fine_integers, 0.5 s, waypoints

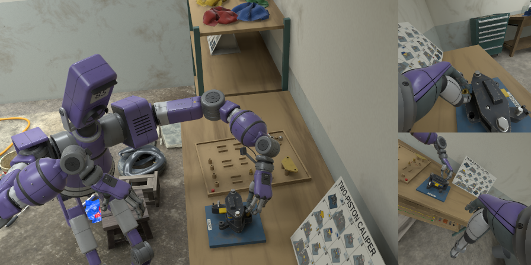R 482 -55 1089, 0 1 -100, 67 74 1, 96, tips 15 -12 123, 21 106 124, 4 106 125, -13 107 122. L 573 358 916, -15 -39 -91, -91 42 -3, 10, tips 16 -34 124, 24 -57 125, 5 -60 125, -10 -43 56. Base. Camera 1479 -371 2014, -71 43 -55, 56 83 -7
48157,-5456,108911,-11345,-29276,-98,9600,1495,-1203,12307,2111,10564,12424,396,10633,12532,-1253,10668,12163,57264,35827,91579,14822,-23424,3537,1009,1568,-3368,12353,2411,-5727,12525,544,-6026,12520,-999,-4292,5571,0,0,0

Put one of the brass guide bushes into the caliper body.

48140,-5447,108920,-11342,-29275,-99,9600,1492,-1201,12307,2112,10562,12425,394,10631,12533,-1256,10666,12164,57393,35997,91188,15002,-23741,3321,0,1706,-4730,11901,2199,-5162,12262,536,-5167,12141,-995,-4215,5642,-9,11,7
